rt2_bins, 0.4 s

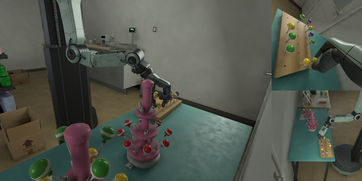R 481 291 85, 25 -10 -96, 38 93 0, 12, tips 19 33 149, 21 76 150, 8 53 90, -13 48 79. Base. Camera 993 -219 418, -77 54 -35, 57 82 3

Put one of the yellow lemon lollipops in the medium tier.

0 130 128 151 129 129 126 255 129 133 127 129 123 126 128 127 125 128 128 126 128 128 128
